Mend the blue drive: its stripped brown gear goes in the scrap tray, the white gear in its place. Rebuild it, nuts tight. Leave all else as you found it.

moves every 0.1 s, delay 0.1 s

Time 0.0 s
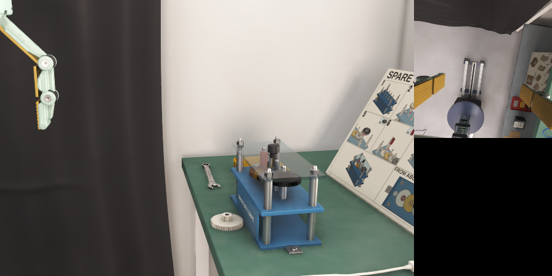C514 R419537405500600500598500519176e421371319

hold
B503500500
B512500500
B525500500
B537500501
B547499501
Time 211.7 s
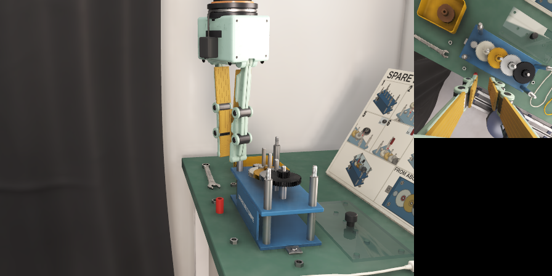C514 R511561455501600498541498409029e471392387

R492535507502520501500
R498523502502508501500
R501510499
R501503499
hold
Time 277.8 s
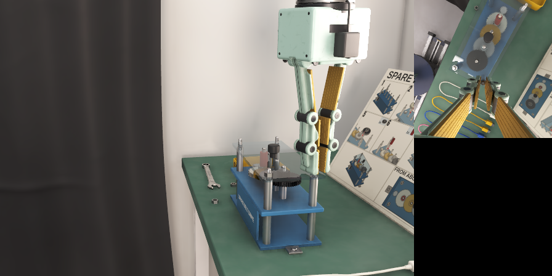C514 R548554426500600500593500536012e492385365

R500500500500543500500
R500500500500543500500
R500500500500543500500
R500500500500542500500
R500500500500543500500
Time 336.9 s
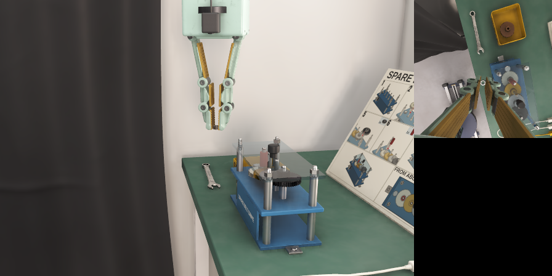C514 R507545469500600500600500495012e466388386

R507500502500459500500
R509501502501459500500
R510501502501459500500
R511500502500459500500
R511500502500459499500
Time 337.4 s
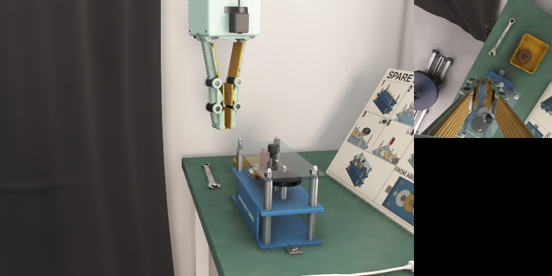C514 R511545470500600500577500564012e469390387

R511500502500458499500
R511500501500458500500
R510500501500458500500
R508500501500459500500
R506500501501459499500
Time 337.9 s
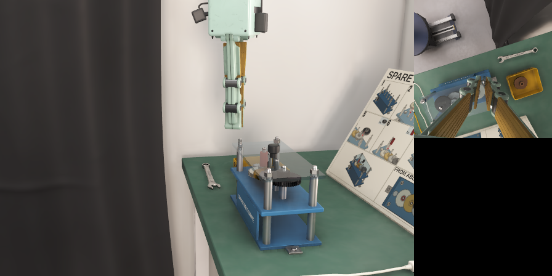C514 R517545471500600500511500599012e471392387

R505501501501459499500
R504502501500461500500
R503504501500466500500
R502509501500479500500
R501512500500491500500
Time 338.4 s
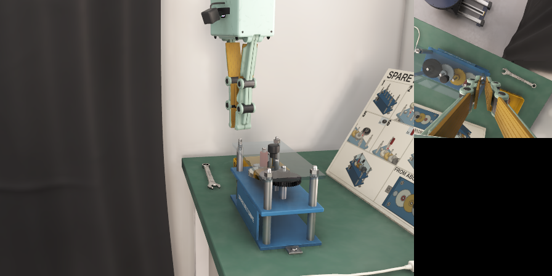C514 R519547472500600500447500585012e473394388

R500509500
hold
hold
R500500500
R500501500
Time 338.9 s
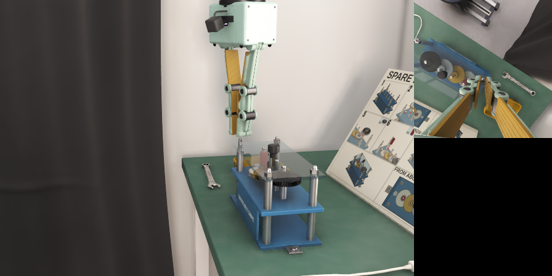C514 R519549472500600500444500583012e473395389

R500503500500499500500
R500505500
R500506500
R500506500
R500506500
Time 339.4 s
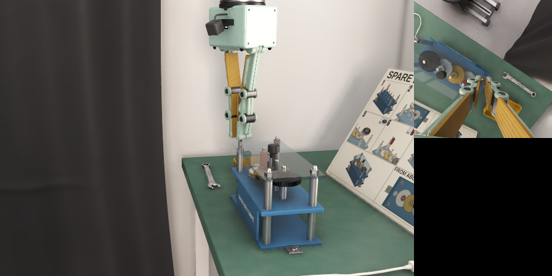C514 R519551472500600500443500582012e474396389

R500506500
R500504500
R500502500
hold
hold
R500501500500517500500
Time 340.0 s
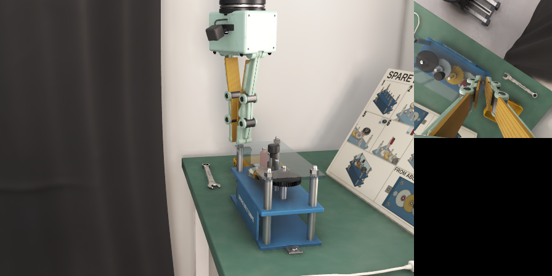C514 R519553472500600500443500582012e474397390

R500501500500534500500
R500501500500542500500
R500501500500542500500
R500501500500541500500
R500501500500541500500
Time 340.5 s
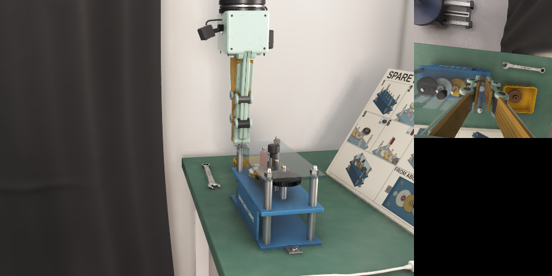C514 R519553472500600500500500600012e474397390

R500501500500542500500
R500501500500542500500
R500501500500541500500
R500501500500541500500
R500501500500542500500
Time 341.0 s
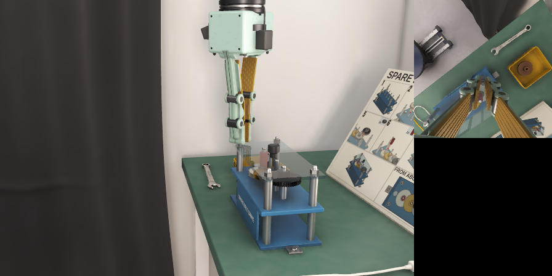C514 R519553472500600500569500573012e474397390

R500501500500542500500
R500501500500541500500
R500501500500541500500
R500501500500541500500
R500501500500541500500
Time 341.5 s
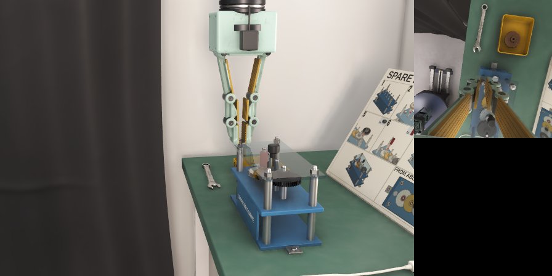C514 R519553472500600500600500506012e474397390

R500501500500542500500
R500501500500542500500
R500501500500542500500
R500501500500541500500
R500501500500541500500
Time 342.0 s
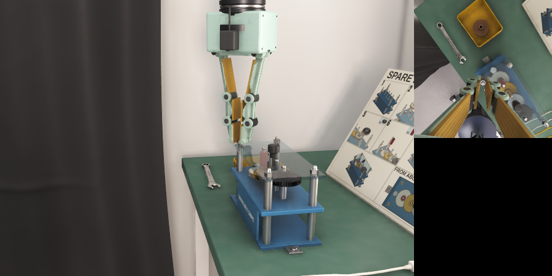C514 R519553472500600500577500436012e474397390

R500501500500541500500
R500501500500541500500
R500501500500541500500
R500501500500542500500
R500501500500542500500
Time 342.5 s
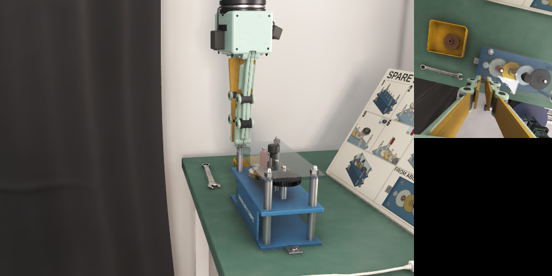C514 R519553472500600500513500401012e474397390

R500501500500541500500
R500501500500541500500
R500501500500542500500
R500501500500542500500
R500501500500541500500
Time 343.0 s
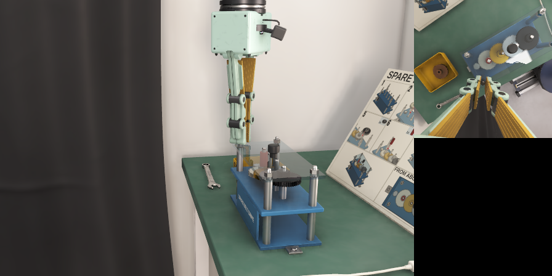C514 R519554472500600500441500419012e474397390

R500501500500541500500
R500501500500542500500
R500501500500542499500
R500501500500541499500
R500501500500541500500
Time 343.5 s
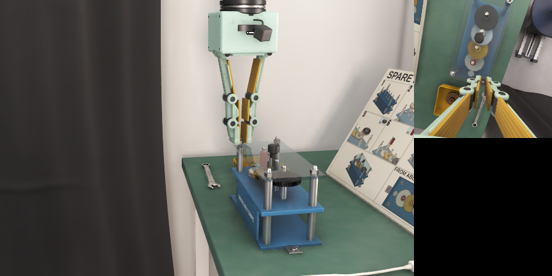C514 R519554472500600500402500481012e474397390

R500501500501541500510
R500501500500531500508
R500501500500515500500
hold
hold
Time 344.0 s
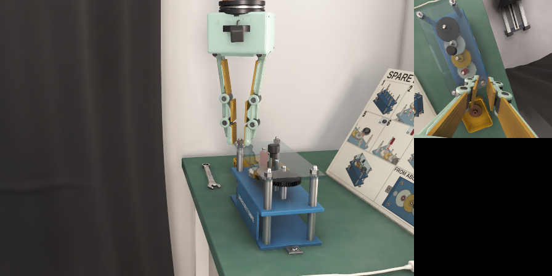C514 R519554472500600500405500531022e474397390

R500499500500489500500
R500500500500472500500
R500500500500460500500
R500500500500457500500
R500500500500457500500
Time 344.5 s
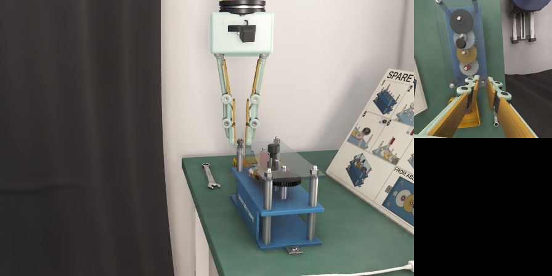C514 R519554472500600500400500490020e474397390

R500500500500457500500
R500500500500457500500
R500500500500457500500
R500500500500457500500
R500500500500457500500
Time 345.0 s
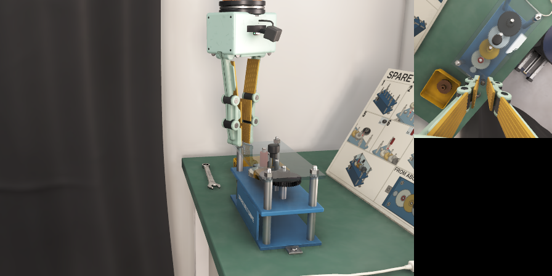C514 R519554472500600500436500423020e474397390

R500500500500457500500
R500500500500457500500
R500500500500457500500
R500500500500457500500
R500500500499457500500
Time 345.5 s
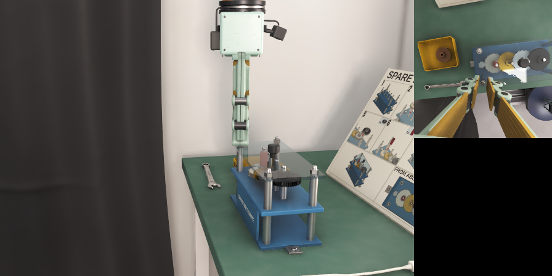C514 R519554472500600500509500400020e474397390

R500500500499457500500
R500501500500458500500
R500500500500458500500
R500499500500457500500
R500500501500457500500
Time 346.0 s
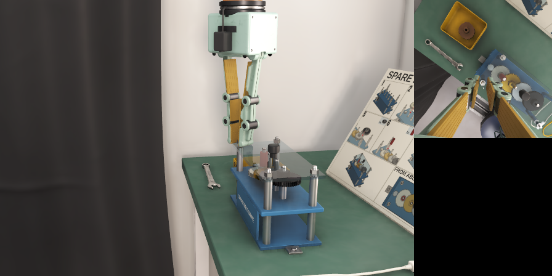C514 R519554472500600500576500435020e474397390

R500500500500457500500
R500500500500457500500
R500500500500457500500
R500500500500457500500
R500500500500457500500
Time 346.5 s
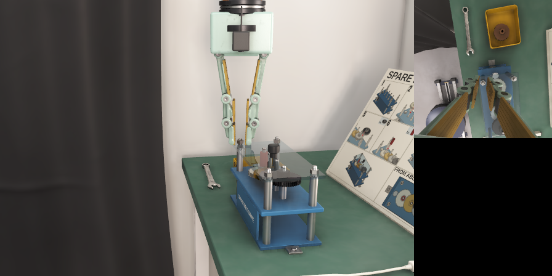C514 R519554472500600500600500507020e474397390

R500500500500457500500
R500500500500457500500
R500500500500457500500
R500500500500458500500
R500500500500457500500
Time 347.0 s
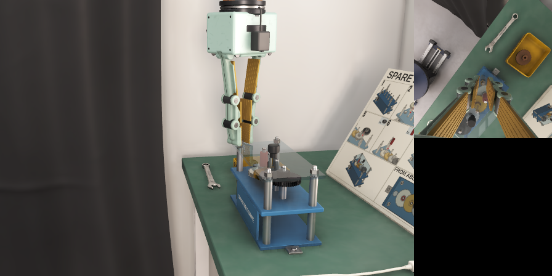C514 R519554472500600500566500575020e474397390

R500501500500457500500
R500500500500457500500
R500500500500457500500
R500500500500460500480
R500500500500475500500
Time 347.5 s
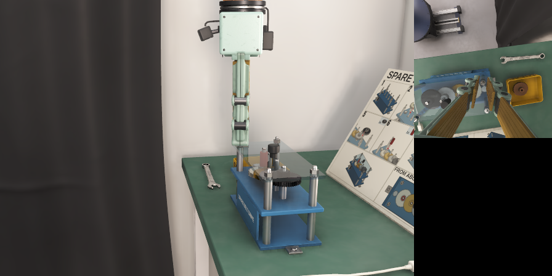C514 R519554472500600500494500600020e474397390

R500500500500490500500
hold
hold
hold
R500500500500518500500
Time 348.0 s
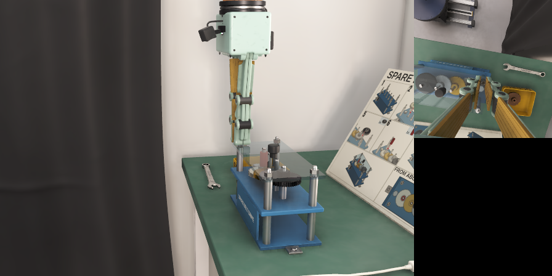C514 R519554472500600500479500598012e474397390

R500500500500535500500
R500500500500543500500
R500500500500543500500
R500500500500543500500
R500500500500543500500
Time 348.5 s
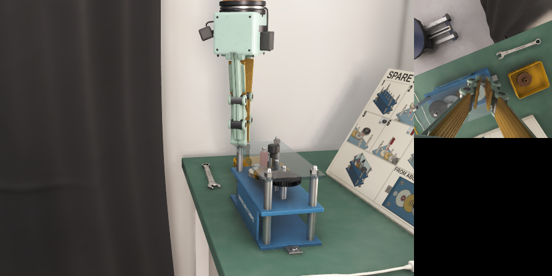C514 R519554472500600500548500588012e474397390

R500500500500543500500
R500500500500543500500
R500500500500543500500
R500500500500543500500
R500500500500543500500
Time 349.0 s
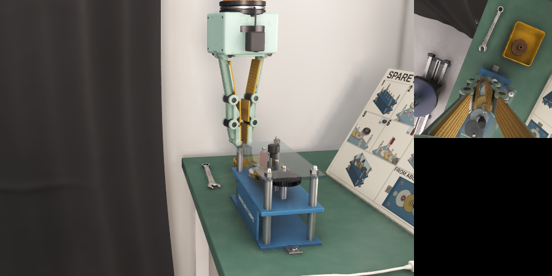C514 R519554472500600500596500529012e474397390

R500500500500543500500
R500500500500542500500
R500500500500543500500
R500500500500543500500
R500500500500543500500
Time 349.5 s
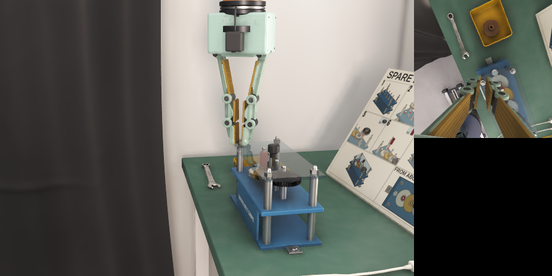C514 R519554472500600500588500453012e474397390

R500500500500543500500
R500500500500543500500
R500500500500542500500
R500500500500542500500
R500500500500543500500
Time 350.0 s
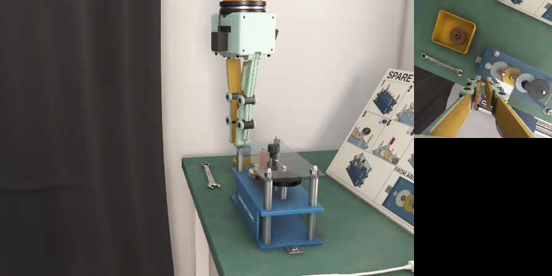C514 R519554472500600500531500405012e474397390

R500500500500543500500
R500500500500543500500
R500500500500543500500
R500500500500543500500
R500500500500543500500
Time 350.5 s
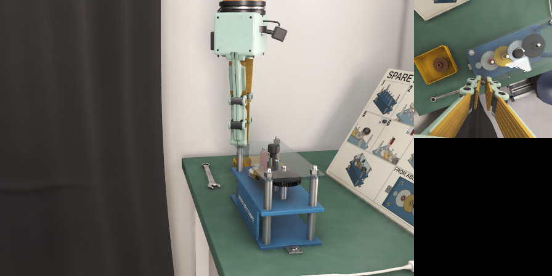C514 R519554472500600500455500411012e474397390

R500500500500543500500
R500500500500543500500
R500500500500543500500
R500500500500543500500
R500500500500543500500
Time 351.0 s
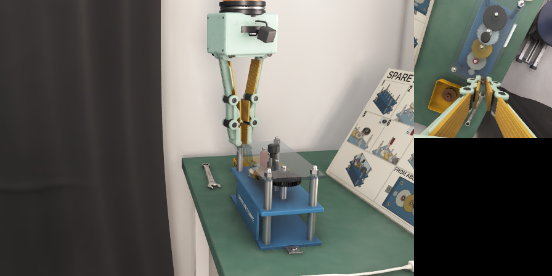C514 R519554472500600500405500469012e474397390

R500500500500542500500
R500500500500542500500
R500500500500535500510
R500500500500519500508
hold
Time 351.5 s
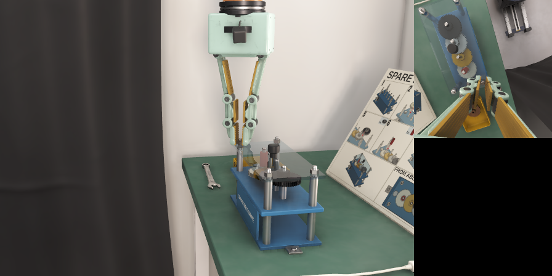C514 R519554472500600500405500531015e474397390

hold
R500499500500492500500
R500499500500476500500
R500500500500462500500
R500501500500457500500
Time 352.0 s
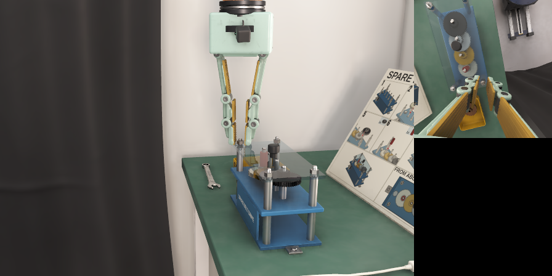C514 R519554472500600500400500502020e474397390

R500500500500457500500
R500500500500457500500
R500500500500457500500
R500500500500457500500
R500500500500457500500
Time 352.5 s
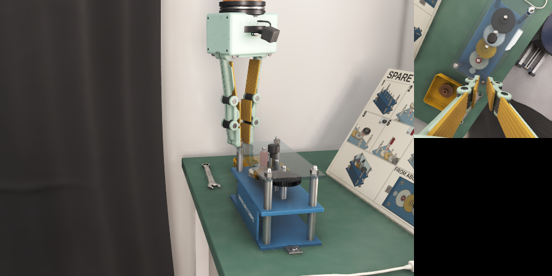C514 R519554472500600500428500431020e474397390

R500500500500457500500
R500500500500457500500
R500500500500457500500
R500500500500457500500
R500500500500458500500
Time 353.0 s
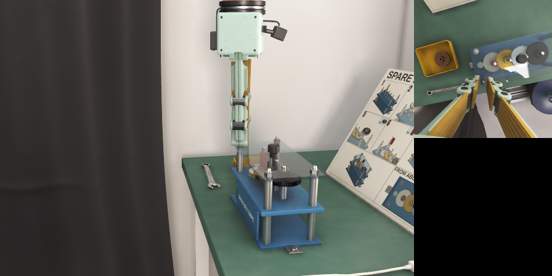C514 R519554472500600500498500400020e474397390

R500500500500457500500
R500500499500457500500
R500500500500457500500
R500500500500457500500
R500500500500457500500
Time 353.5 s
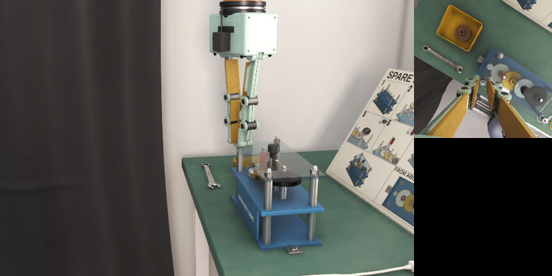C514 R519554472500600500569500427020e474397390

R500500500500457500500
R500500500500458500500
R500500500500458499500
R500500500500457499500
R500500500500457500500
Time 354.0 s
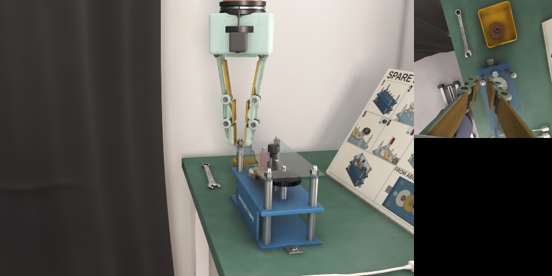C514 R519554472500600500600500496020e474397390

R500500500500457500500
R500501500500457500500
R499500500500457500500
R500499500500457500500
R500500500500457500500
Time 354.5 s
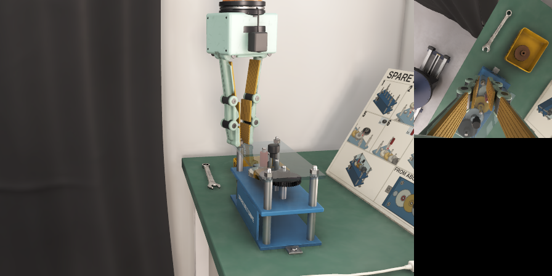C514 R519554472500600500574500568020e474397390

R500500500500457500500
R500500500500457500500
R500500500500457500500
R500500500500457500500
R500500500500458500480
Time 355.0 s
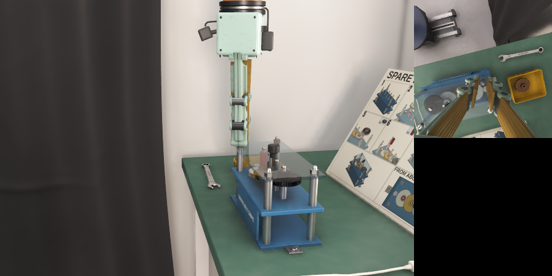C514 R519554472500600500505500600020e474397390

R500500500500471500500
hold
hold
hold
hold
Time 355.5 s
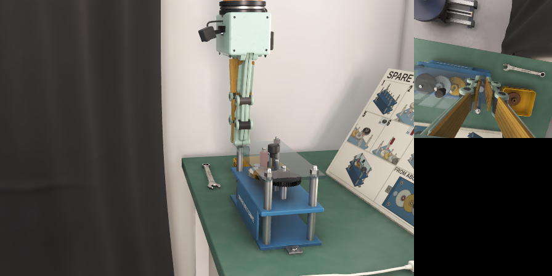C514 R519554472500600500479500598012e474397390

R500500500500517500500
R500500500500534500500
R500500500500543500500
R500500500500543500500
R500500500500543500500
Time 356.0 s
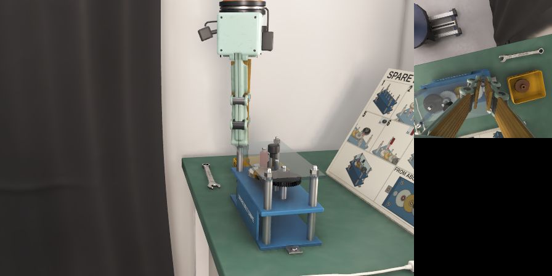C514 R519554472500600500533500594012e474397390

R500500500500543500500
R500500500500543500500
R500500500500543500500
R500500500500543500500
R500500500500543500500
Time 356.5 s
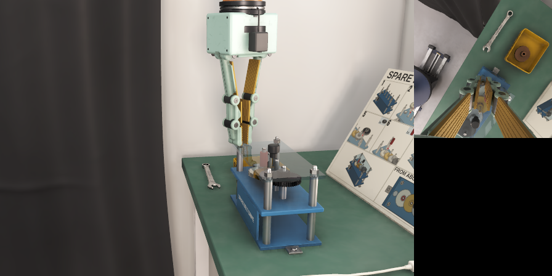C514 R519554472500600500590500544012e474397390

R500500500500543500500
R500500500500543500500
R500500500500543500500
R500500500500543500500
R500500500500543500500
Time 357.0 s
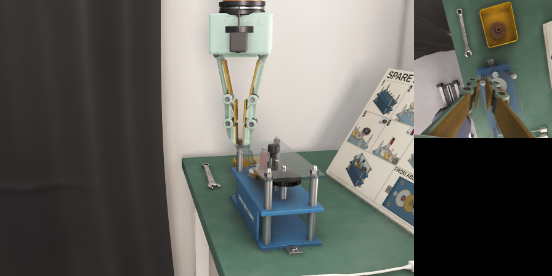C514 R519554472500600500595500468012e474397390

R500500500500543500500
R500500500500543500500
R500500500500543500500
R500500500500542500500
R500500500501542500500
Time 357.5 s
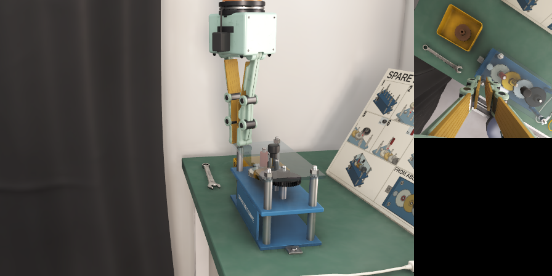C514 R519554472501600500545499411012e474397390

R500500500501543500500
R500500500500543500500
R500500500500543501500
R500500500500543501500
R500500500501543500500
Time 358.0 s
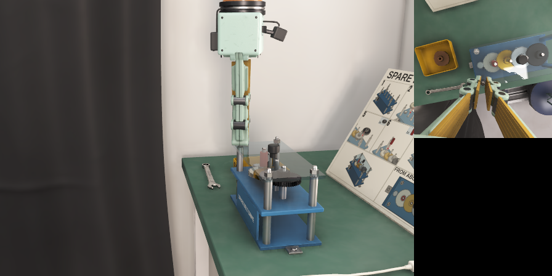C514 R519554472500600500469500405012e474397390

R499500500500543500500
R499500500500543500500
R500500500500543500500
R500500500500543500500
R500500500500543500500
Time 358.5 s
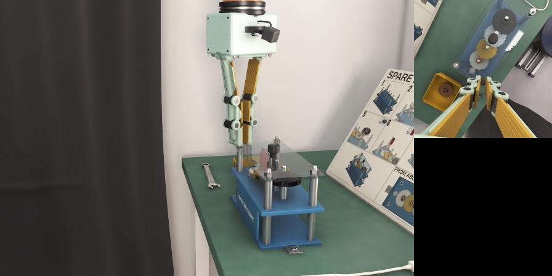C514 R519554472500600500411500454012e474397390

R500500500500542500500
R500500500500543500500
R500500500500543500500
R500500500501535500510
R500500500501519500508
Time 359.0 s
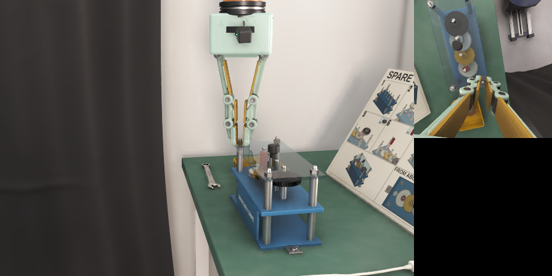C514 R519554472500600500404500526012e474397390

hold
hold
hold
hold
R500500500499492500500
R500500500499476500500
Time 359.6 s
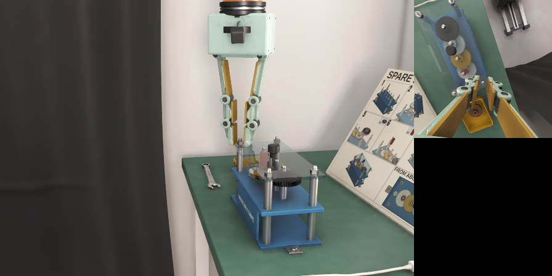C514 R519554472500600500405500530020e474397390

R500500501500463500500
R500500500500458500500
R500500500500457500500
R500501500500458500500
R500500500500458500500
